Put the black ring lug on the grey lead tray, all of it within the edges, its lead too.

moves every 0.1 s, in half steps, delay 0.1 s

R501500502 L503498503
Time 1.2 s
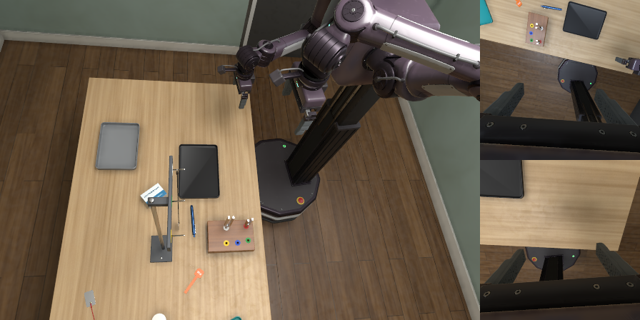C562 R538771463500600500479500598110e610727517 L559670375500600500478500598110e632594353

B502504505
B508515519
R502498499 L501500497 B515528536
B521539549
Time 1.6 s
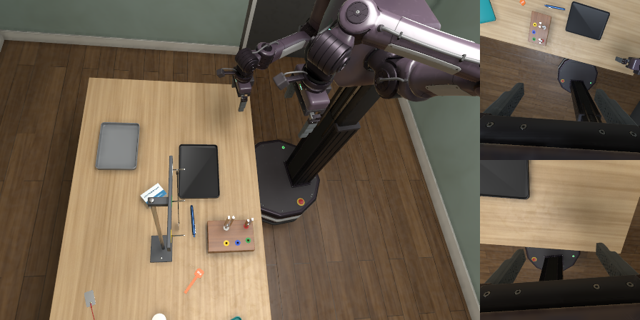C562 R537771456500600499475501597110e608727513 L561669371500600499474501597110e634594350

B523546556
B523546557
B521540551
B516530539
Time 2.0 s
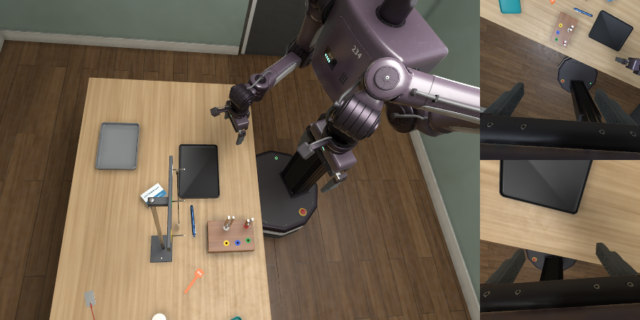C562 R533771416500600501459499591110e594727488 L571670334500600501458499591110e647594331

B508516521
hold
hold
hold
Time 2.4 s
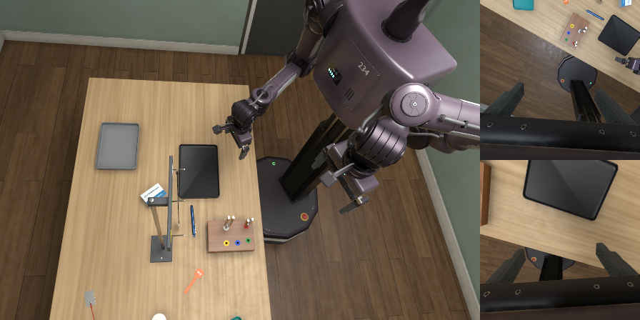C562 R535771405500600500454500589110e591726477 L578669327500600500454500589110e654594324

hold
hold
hold
hold
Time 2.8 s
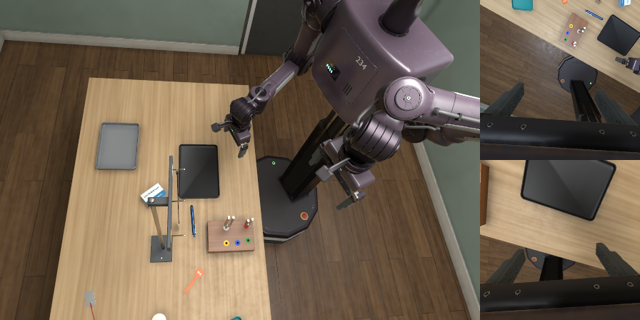C562 R534771406500600500454500589110e590727477 L576670327500600500454500589110e654594324

hold
hold
hold
R495498493499500503460
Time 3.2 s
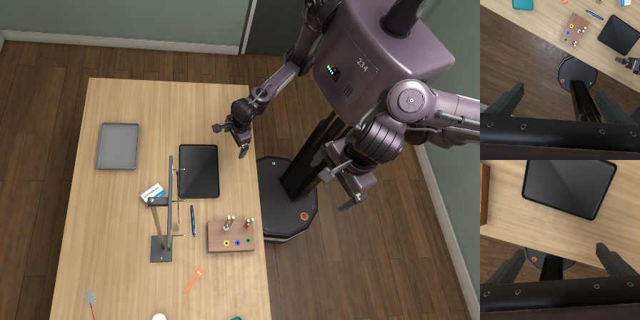C562 R535771406500600500454500589110e590727477 L577669327500600500454500589110e654594324

R489494481496502508460
R478488470495504517460
R470482458494504524500
R462474448491506529460
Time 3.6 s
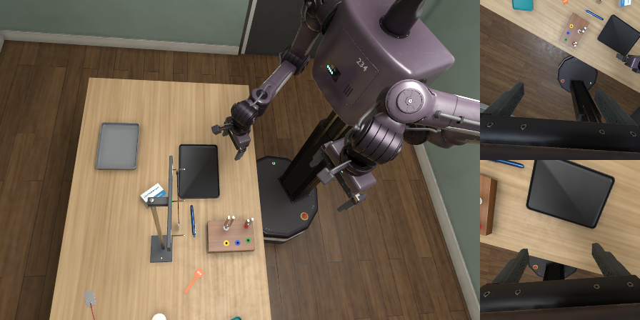C562 R531769400491600498456498590090e586727477 L577670326500600500454500589110e654594324

R457468441490506531460
R457464439488506532460 L501498504
R457460439488506532470
R459456440489506534500
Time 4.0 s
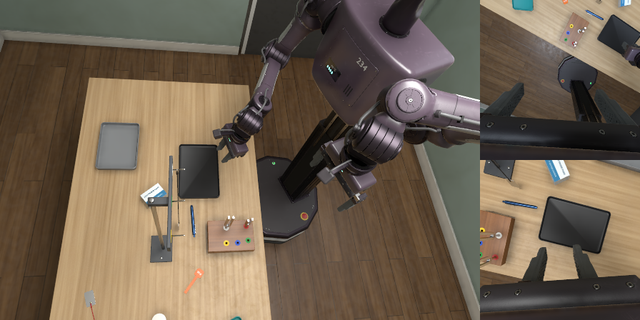C562 R521762387467594492461494592033e567724478 L577670327500600500454500589110e654594324

R460452442489506534500
R463446445489506534500
R465442445490506531500
R466440448490506531500
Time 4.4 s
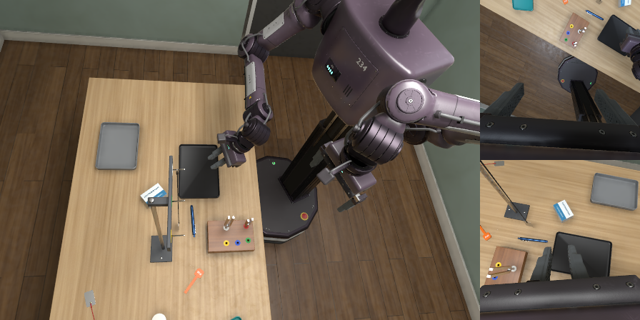C562 R512751374443582488468492594024e544715472 L577670326500600500454500589110e654594324

R471436449489506534500
R473432450489506534500
R474430452490506531500
R477428455491506533500
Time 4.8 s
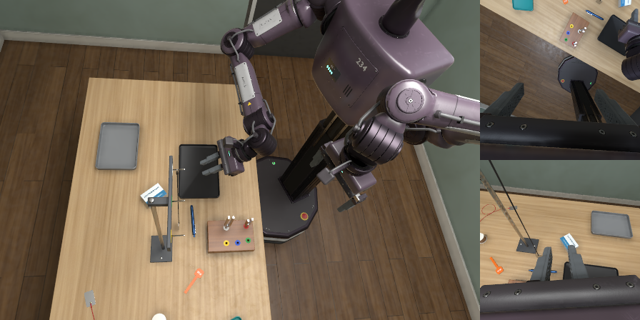C562 R505737362424564486475492596024e528700459 L577670326500600500454500589110e654594324

R482424456489506534500
R486422456489508534500
R489422459491508533500
R492420460491506533500
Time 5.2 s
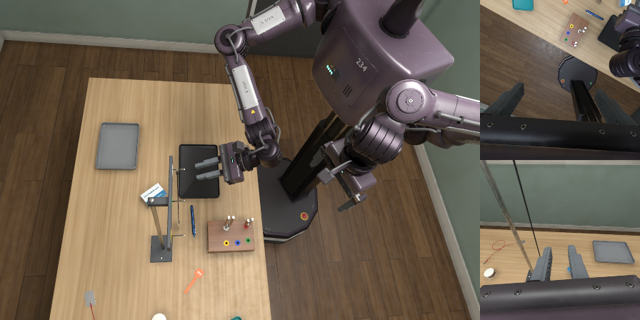C562 R501721352410541486482494598024e521684444 L577670326500600500454500589110e654594324

R496418461490506531500
R501416463490506531500
R505418466490506531500
R507428472491506529500
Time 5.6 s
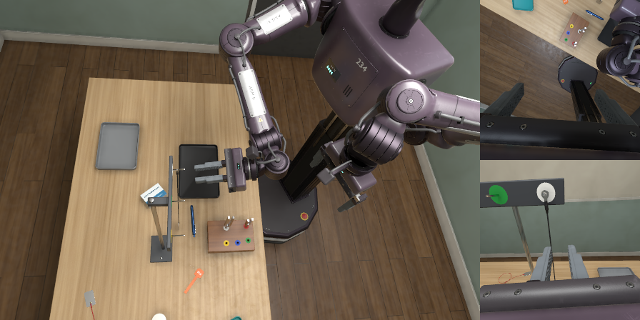C562 R500703342402516489488497599024e522671431 L577670326500600500454500589110e654594324

R508444480493504522500
R507462489495502515500
R503476497497502510500
R503490501
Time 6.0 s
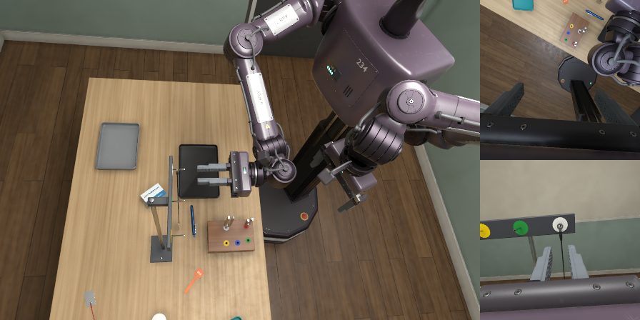C562 R501692338400501491491500600024e526663422 L577670326500600500454500589110e654594324

hold
hold
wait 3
R502496506
hold
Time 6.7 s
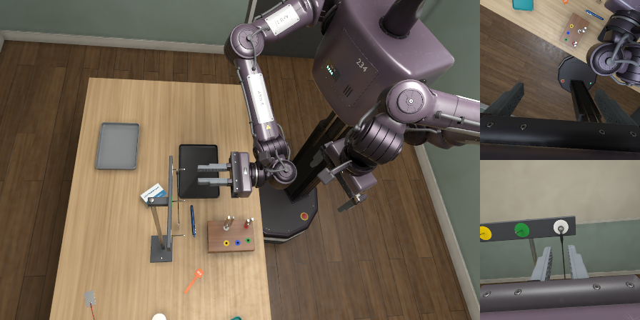C562 R501692337400500492492500600024e526662422 L577670326500600500454500589110e654594324

hold
hold
R489498504500500500497
R476498504500500500495
R466496506
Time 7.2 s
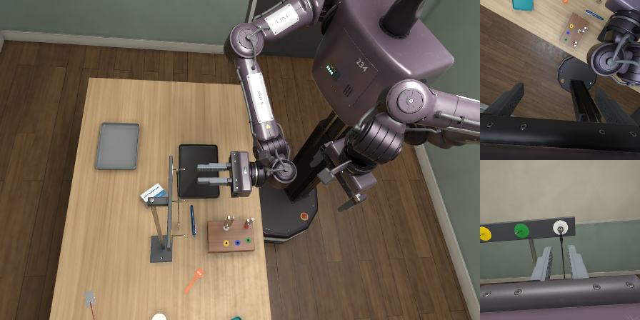C562 R501692338400500492492500600024e526662422 L577670326500600500454500589110e654594324

R459496504
R461498504500500500497
R467500503500500500495
R475498503
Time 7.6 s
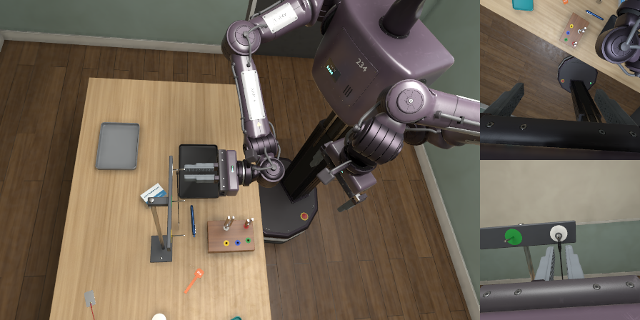C562 R492691338400500492492500600016e524662424 L577670326500600500454500589110e654594324

R484498502
R492498501
R497498503
hold
